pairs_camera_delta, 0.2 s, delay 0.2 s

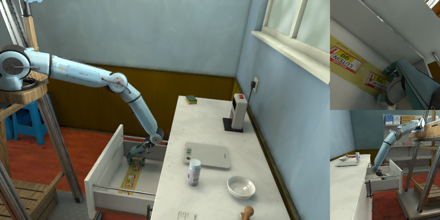R -175 323 1378, -7 90 44, -99 -12 9, 62, tips 15 7 124, 21 82 126, 4 86 125, -12 80 122, -27 86 110. Camera 925, 6 -89 -44

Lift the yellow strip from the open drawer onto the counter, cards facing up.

position x=+0 y=-28 z=-13 rotation rx=+0.2 ry=-0.2 rz=+0.2 grip=-17 thumb thumb_x=+0 thumb_y=+16 thumb_z=+0 index index_x=+0 index_y=-6 index_z=+0 middle middle_x=+0 middle_y=-4 middle_z=+0 ring ring_x=+0 ring_y=-1 ring_z=+0 little little_x=-1 little_y=+4 little_z=-1
